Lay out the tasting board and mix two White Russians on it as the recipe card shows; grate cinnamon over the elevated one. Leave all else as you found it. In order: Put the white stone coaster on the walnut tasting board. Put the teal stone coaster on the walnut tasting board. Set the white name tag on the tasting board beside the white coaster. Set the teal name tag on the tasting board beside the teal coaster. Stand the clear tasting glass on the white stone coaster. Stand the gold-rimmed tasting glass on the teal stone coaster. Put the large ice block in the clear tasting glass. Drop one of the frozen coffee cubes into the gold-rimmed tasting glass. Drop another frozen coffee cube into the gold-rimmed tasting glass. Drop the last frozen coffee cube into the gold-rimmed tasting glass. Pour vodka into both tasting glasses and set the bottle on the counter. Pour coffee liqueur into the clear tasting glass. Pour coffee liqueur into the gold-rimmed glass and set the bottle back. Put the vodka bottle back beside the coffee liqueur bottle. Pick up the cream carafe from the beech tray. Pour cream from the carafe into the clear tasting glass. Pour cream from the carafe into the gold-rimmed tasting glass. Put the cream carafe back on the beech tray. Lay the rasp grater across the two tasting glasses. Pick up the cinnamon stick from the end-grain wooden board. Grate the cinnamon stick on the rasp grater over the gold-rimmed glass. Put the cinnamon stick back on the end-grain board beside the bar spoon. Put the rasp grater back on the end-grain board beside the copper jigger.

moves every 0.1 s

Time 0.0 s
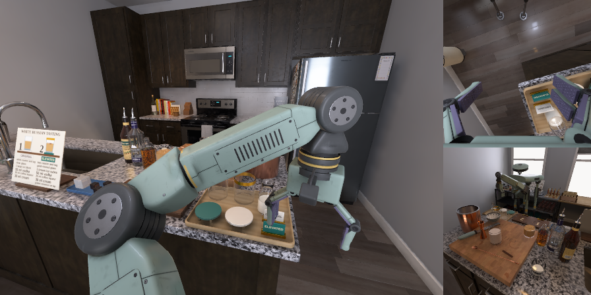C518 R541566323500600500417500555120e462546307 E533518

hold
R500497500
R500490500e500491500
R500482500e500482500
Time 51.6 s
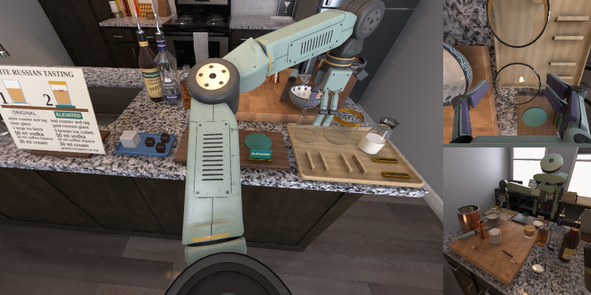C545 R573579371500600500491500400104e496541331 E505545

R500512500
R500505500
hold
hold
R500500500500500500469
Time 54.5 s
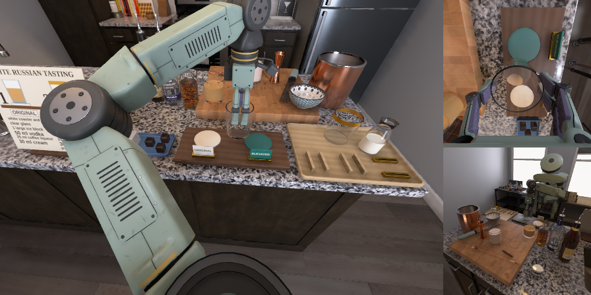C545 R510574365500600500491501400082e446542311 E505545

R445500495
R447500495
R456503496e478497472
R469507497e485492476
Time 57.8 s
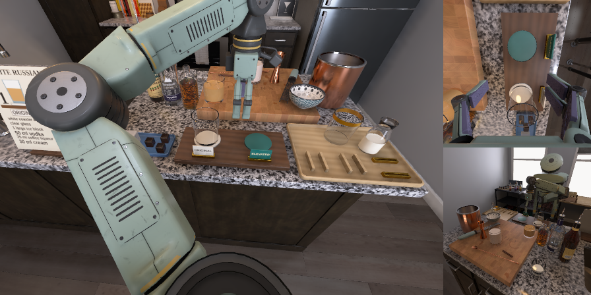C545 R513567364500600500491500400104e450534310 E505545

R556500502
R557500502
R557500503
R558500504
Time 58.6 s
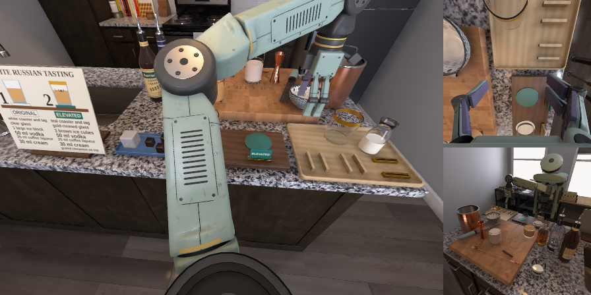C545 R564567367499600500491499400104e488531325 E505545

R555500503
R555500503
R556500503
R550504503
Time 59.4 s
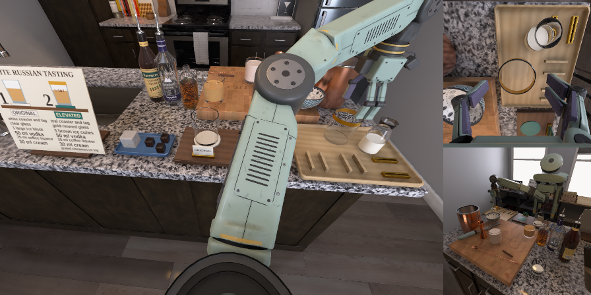C545 R600572369500600500491500400104e525537325 E505545

hold
hold
hold
hold
R500506500
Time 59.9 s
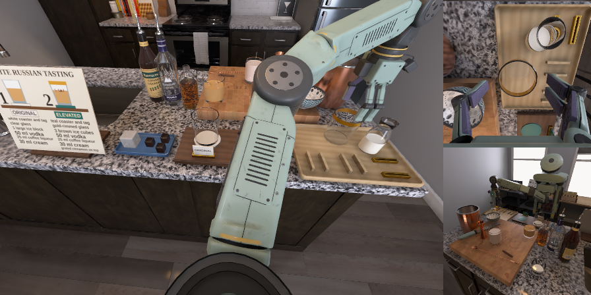C545 R600572369500600500491500400104e525537326 E505545

R500512500
R499521500
R499524500
R500521500
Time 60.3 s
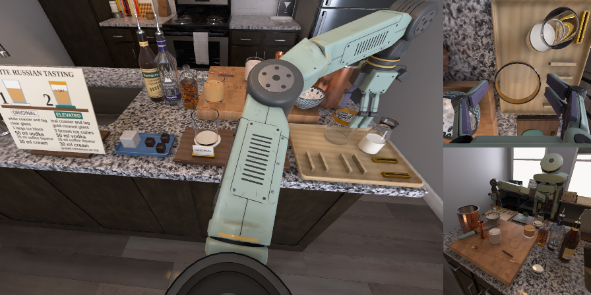C545 R600579369500600500491500400104e522540328 E505545

R500512500
R500505499
hold
R500500500
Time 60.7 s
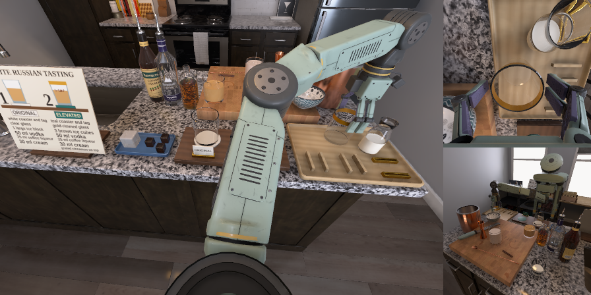C545 R600583369500600500491500400104e521542329 E505545

hold
R500500500500500500469
hold
hold
hold
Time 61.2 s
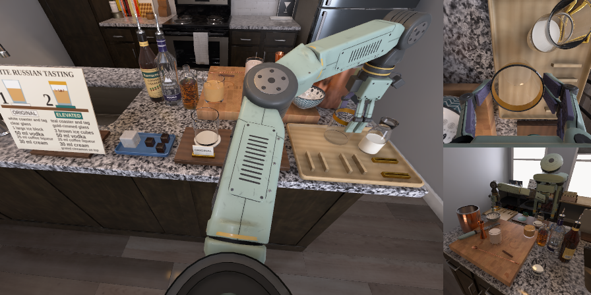C545 R600583369500600500491500400089e521542329 E505545

hold
hold
hold
hold
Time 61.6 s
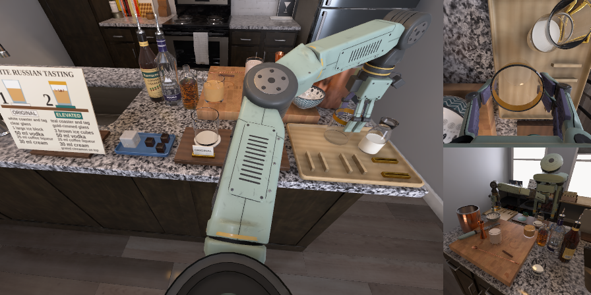C545 R600583369500600500491500400082e521542329 E505545

hold
R500496500
R500490500
R496481499
R490476498
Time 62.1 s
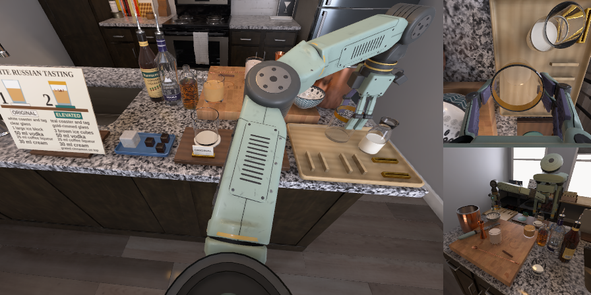C545 R599581369500600500491500400082e521540328 E505545

R477479497
R465486496
R454493495
R449497493499500500500e446490499
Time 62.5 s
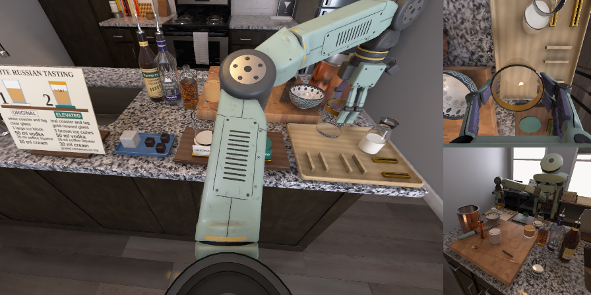C545 R586573367501600501491501400082e507535328 E505545

R447500493e446494497
R447500493e448505499
R447500493e449510497
R446499493
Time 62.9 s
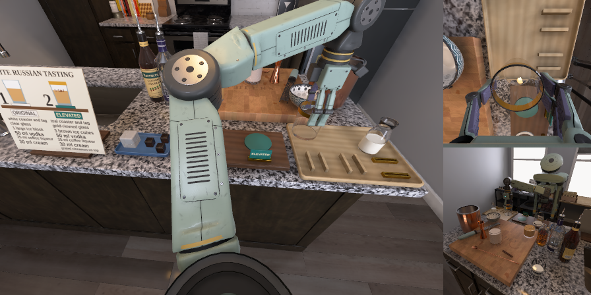C545 R564574364501600501491501400082e484536327 E505545

R446499493
R446499493
R448500493
R450501493
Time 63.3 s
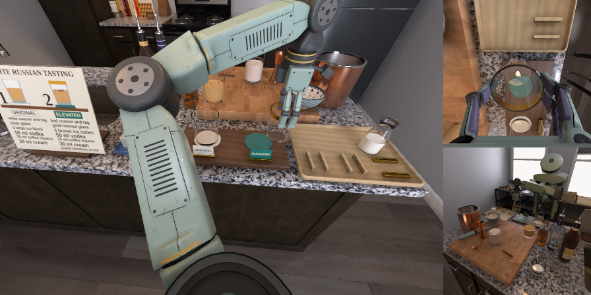C545 R542573361501600500491501400082e465537321 E505545

R459504494
R472508496
R486510498
R495510500
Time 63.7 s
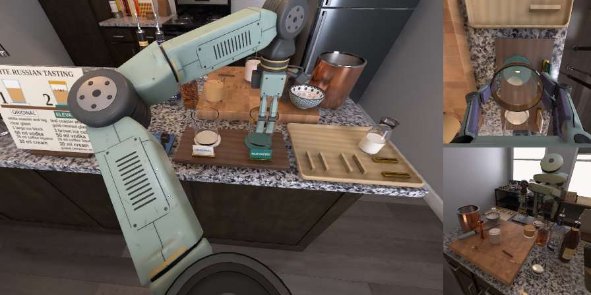C545 R530576359501600500491500400082e454540316 E505545

R500507500
R501505500
hold
hold
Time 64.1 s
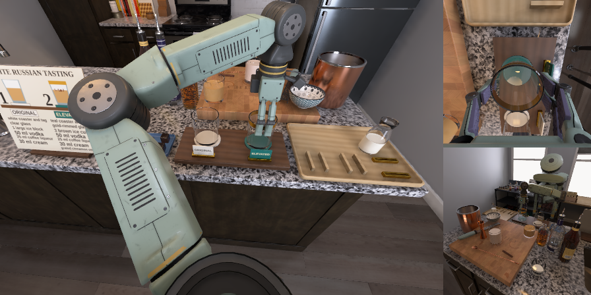C545 R529579359500600500491500400082e453541316 E505545

hold
hold
R499501500500500500514
hold
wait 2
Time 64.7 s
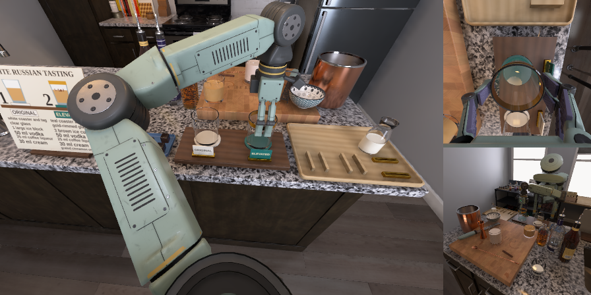C545 R529579359500600500491500400089e453541316 E505545

hold
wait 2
R501499500
R501496500
R500492500
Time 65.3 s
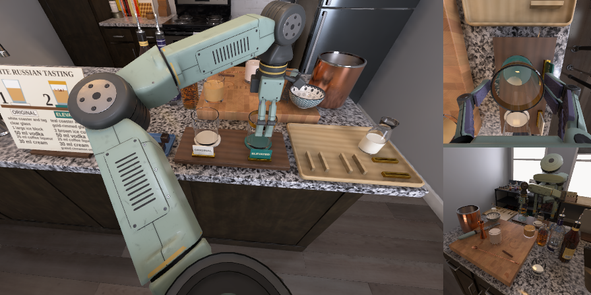C545 R529578359500600500491500400096e453541316 E505545

R499485500
R499477500
R491475500500496500500
R476480500500489500500
